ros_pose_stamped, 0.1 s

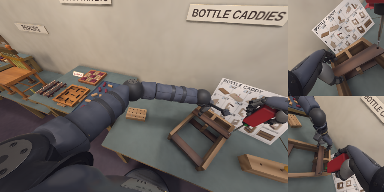R 469 -330 329, 10 1 -100, 83 55 9, 32, tips -6 22 121, 23 65 124, 6 73 125, -12 75 122, -27 68 109. L 567 -207 167, 1 -10 -99, -84 54 -6, 60, tips 15 -9 124, 21 -84 125, 4 -85 125, -13 -85 122, -28 -87 109. Base. Head 20 47. Camera 125 25 672, 64 23 -73, 34 -94 0
right_pose: {position: {x: 0.4694, y: -0.3301, z: 0.3292}, orientation: {x: 0.474, y: 0.879, z: 0.027, w: 0.039}}
right_gripper: {position: 0.0318}
right_thumb: {thumb_x: -0.0057, thumb_y: 0.0219, thumb_z: 0.1211}
right_index: {index_x: 0.0230, index_y: 0.0648, index_z: 0.1237}
right_middle: {middle_x: 0.0057, middle_y: 0.0725, middle_z: 0.1248}
right_ring: {ring_x: -0.0119, ring_y: 0.0747, ring_z: 0.1216}
right_little: {little_x: -0.0274, little_y: 0.0683, little_z: 0.1094}
left_pose: {position: {x: 0.5675, y: -0.2073, z: 0.1667}, orientation: {x: 0.479, y: -0.876, z: 0.047, w: 0.019}}
left_gripper: {position: 0.0605}
left_thumb: {thumb_x: 0.0149, thumb_y: -0.0089, thumb_z: 0.1244}
left_index: {index_x: 0.0211, index_y: -0.0841, index_z: 0.1253}
left_middle: {middle_x: 0.0040, middle_y: -0.0846, middle_z: 0.1252}
left_ring: {ring_x: -0.0130, ring_y: -0.0853, ring_z: 0.1220}
left_little: {little_x: -0.0280, little_y: -0.0872, little_z: 0.1091}
base: {forward: 0.0000, left: 0.0000, turn_left: 0.000}
head: {pan: 0.346, tilt: 0.820}

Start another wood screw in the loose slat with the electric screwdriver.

right_pose: {position: {x: 0.4685, y: -0.3364, z: 0.3279}, orientation: {x: 0.481, y: 0.875, z: 0.024, w: 0.043}}
right_gripper: {position: 0.0170}
right_thumb: {thumb_x: 0.0068, thumb_y: 0.0550, thumb_z: 0.1126}
right_index: {index_x: 0.0211, index_y: 0.0508, index_z: 0.1188}
right_middle: {middle_x: 0.0053, middle_y: 0.0595, middle_z: 0.1200}
right_ring: {ring_x: -0.0119, ring_y: 0.0712, ring_z: 0.1210}
right_little: {little_x: -0.0273, little_y: 0.0688, little_z: 0.1094}
left_pose: {position: {x: 0.5690, y: -0.2115, z: 0.1615}, orientation: {x: 0.479, y: -0.876, z: 0.051, w: 0.020}}
left_gripper: {position: 0.0603}
left_thumb: {thumb_x: 0.0150, thumb_y: -0.0082, thumb_z: 0.1244}
left_index: {index_x: 0.0211, index_y: -0.0848, index_z: 0.1253}
left_middle: {middle_x: 0.0040, middle_y: -0.0845, middle_z: 0.1251}
left_ring: {ring_x: -0.0129, ring_y: -0.0855, ring_z: 0.1220}
left_little: {little_x: -0.0279, little_y: -0.0873, little_z: 0.1091}
